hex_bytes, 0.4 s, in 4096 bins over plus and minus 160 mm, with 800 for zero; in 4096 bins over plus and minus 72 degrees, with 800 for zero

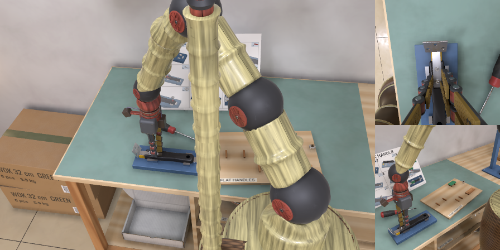R -175 1020 930, -3 100 1, 19 0 98, 18. Camera 1080, -4 70 72, 100 6 0

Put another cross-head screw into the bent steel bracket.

8138176928047FA7C9994
